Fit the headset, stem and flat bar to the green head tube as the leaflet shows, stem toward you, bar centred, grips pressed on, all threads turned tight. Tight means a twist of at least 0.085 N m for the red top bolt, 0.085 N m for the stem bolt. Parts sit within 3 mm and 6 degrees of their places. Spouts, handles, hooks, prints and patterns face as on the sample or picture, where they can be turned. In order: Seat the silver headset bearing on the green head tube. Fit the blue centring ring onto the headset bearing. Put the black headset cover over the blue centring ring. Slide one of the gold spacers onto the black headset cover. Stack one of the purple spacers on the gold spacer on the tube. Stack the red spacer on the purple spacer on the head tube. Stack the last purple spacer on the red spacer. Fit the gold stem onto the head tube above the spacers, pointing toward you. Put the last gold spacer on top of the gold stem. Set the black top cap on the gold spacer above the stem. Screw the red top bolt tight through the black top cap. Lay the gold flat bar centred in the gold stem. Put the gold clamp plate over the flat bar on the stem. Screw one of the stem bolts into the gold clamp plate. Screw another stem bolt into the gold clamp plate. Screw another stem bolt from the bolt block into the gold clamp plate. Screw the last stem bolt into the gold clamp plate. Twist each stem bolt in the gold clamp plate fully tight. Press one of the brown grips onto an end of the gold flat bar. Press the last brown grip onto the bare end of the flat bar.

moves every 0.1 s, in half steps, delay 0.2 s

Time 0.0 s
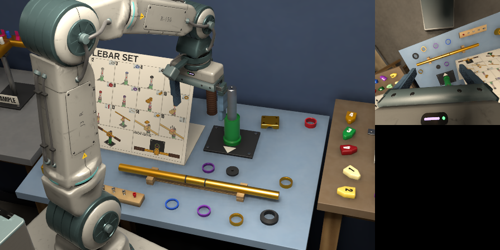C539 R494689497500600500414500551110e445597431

hold
R500494500
R500482500e500482500
R500464500e500464500
R500450500e500454500
R500448500e499456498
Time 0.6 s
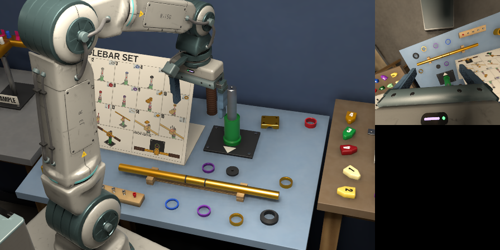C539 R494687497500600500414500551110e445596431

R500452500e499456498
R500456500e500456500
R500462500e501456502
R500474500e503462505
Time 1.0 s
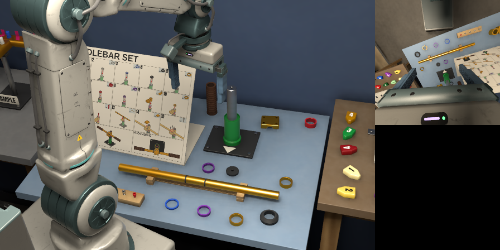C539 R494675497500600500414500551110e445584431

hold
hold
hold
hold
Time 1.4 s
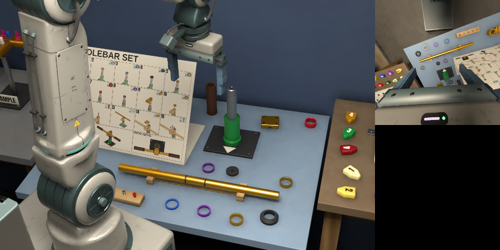C539 R494672497500600500414500551110e445579431

hold
B502500504
B509500517
B519501536
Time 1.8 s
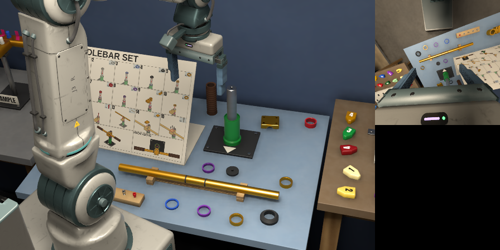C539 R494672497500600500414500551110e445580432

R500502504 B528501554
B533502562
R498500501 B533502561
B528501552
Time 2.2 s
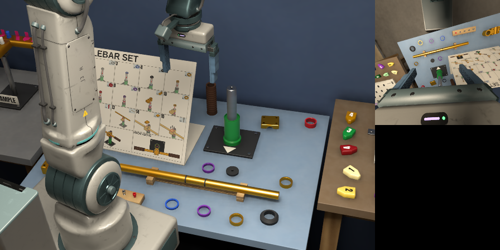C539 R487672513500600500408500540110e447580442

B518501533
B507500513
R503498495
hold
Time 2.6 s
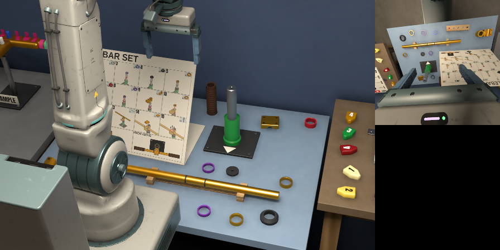C539 R479672527500600499404500529110e447580451

hold
hold
hold
R501498502500502500500
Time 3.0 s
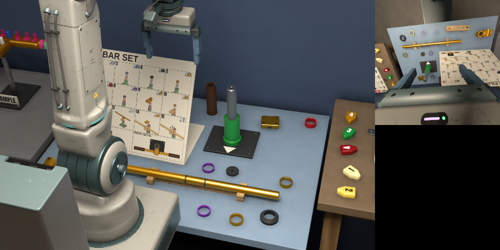C539 R480672526500600500405500530110e447580451

R508490510498508501500
R517486524494518502491
R533500548487536506500
R546524569482552510492
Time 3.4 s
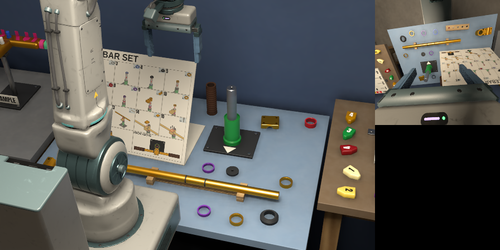C539 R480671527499600499406500533105e447580451

R556546585481562513500
R555556589482566515492
R555562589484568516500
R554566592487566519493
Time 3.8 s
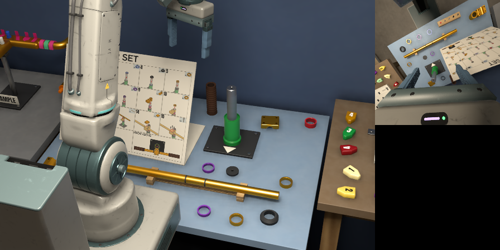C539 R491678544487598487429500571085e460588478

R554572592490566520500
R551574588492564520494
R548580587496560520500
R547584583498558520495
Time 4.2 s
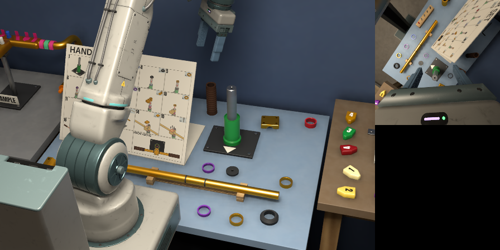C539 R501690560470595488464500593072e471602496

R545592578500554519500
R539598571501548516497
R532602559504538513500
R526600546505530509500
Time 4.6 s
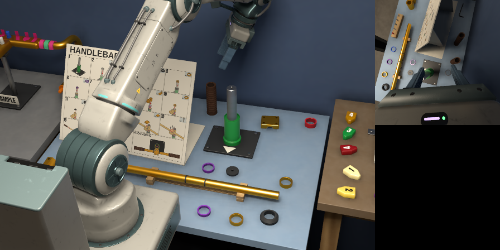C539 R511711579454589502507501600064e488629511

R517598532504522507500
R513594525504516505497
R510590518503512503500
R506586513503508501500
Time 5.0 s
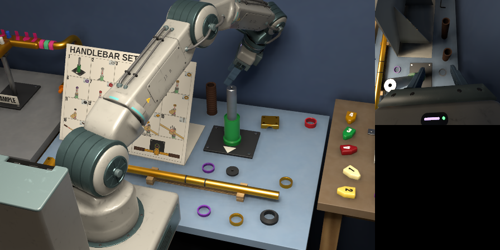C539 R515732586450586512524500597061e495646516

R504580507
R502576506500502500500
R504568505500502500500
R501560502
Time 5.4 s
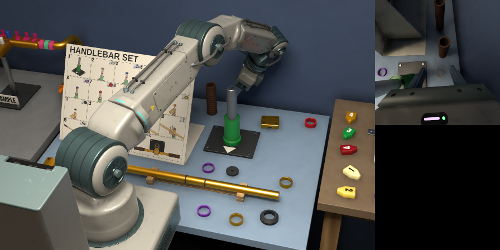C539 R516749588449585514528500596061e497659517

R500534500
R500512500
hold
hold
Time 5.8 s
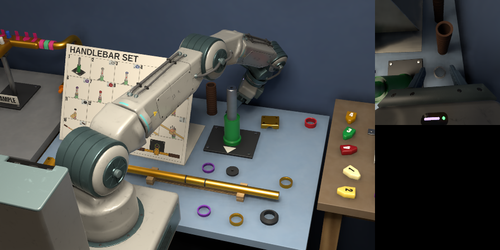C539 R516757588449585515528500596061e498666518

R501514504
R502530506
R501542504
R503542503
R501532502
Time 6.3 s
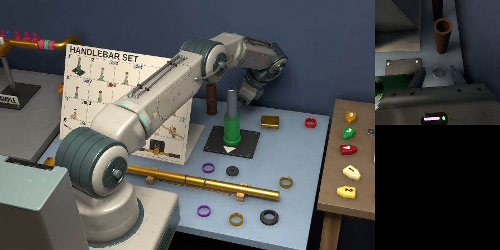C539 R516760589449585515528500596061e498670518

R500522500
R500510500
hold
hold
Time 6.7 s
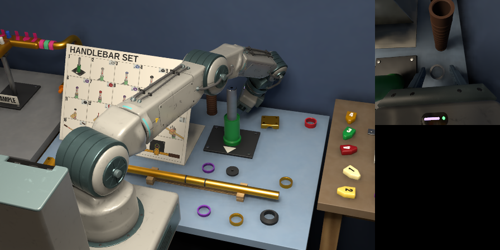C539 R517767589449585515528500596061e498678518

hold
R500502500
R500504500
R500504500
hold
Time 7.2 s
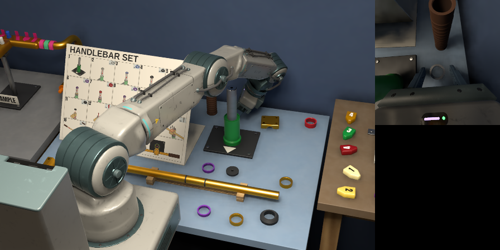C539 R517768589449585515528500596061e498678518

hold
R500502500
R500504500
R500506500
hold
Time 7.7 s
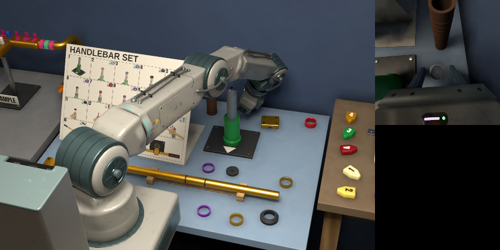C539 R517768589449585515528500596061e499679518

hold
R500502500
R500498500500500500460
R500498500500500500460
R500498500500500500460
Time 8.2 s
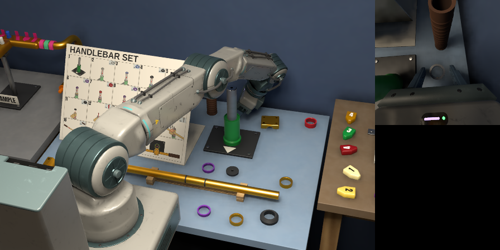C539 R517768589449585515528500596056e499679518

hold
hold
hold
R499476498
R499450498
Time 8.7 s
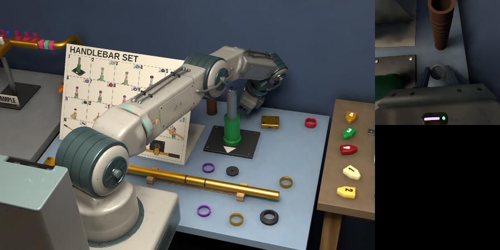C539 R517768589449585515528500596039e499679518

R499418498
R498402494
R499388492500498500500
R498386488
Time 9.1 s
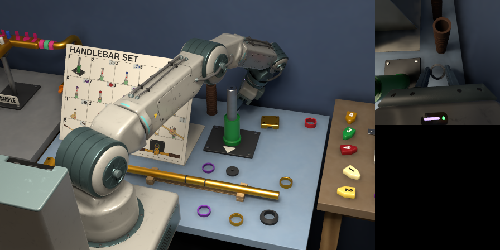C539 R517753589450585515528500596039e498664518

R498386482500496500500
R497386478498494501500
R496388468499492503500
R494392458501490502500
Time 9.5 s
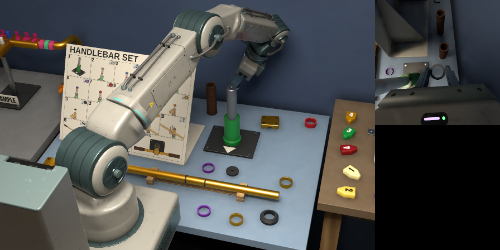C539 R516730585449585514526500597039e496644514

R492402439500486500500
R490414425498482501500
R488434415498478501500
R490456413498478501500
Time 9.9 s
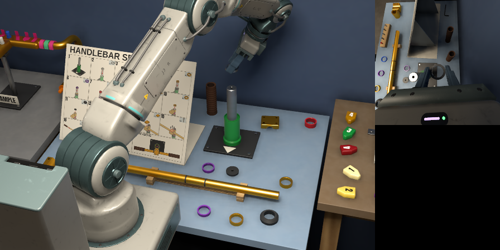C539 R515709574448585509517500599039e492626506

R492484427500482500500
R493510448500486500500e491478486
R496528474
R499530492
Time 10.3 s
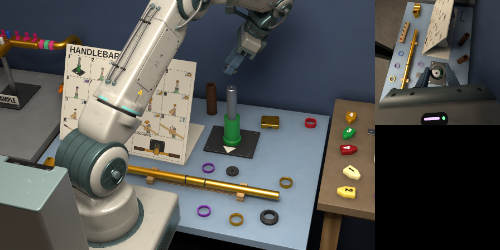C539 R513704560447585503505499600039e490617500

R502520499
hold
hold
hold
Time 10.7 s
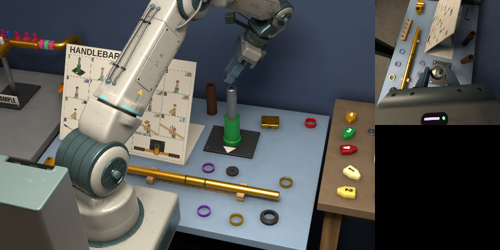C539 R513709558447585502503500600039e490617500

R501510504
R504520505
R504528507
R504528507
R504524505
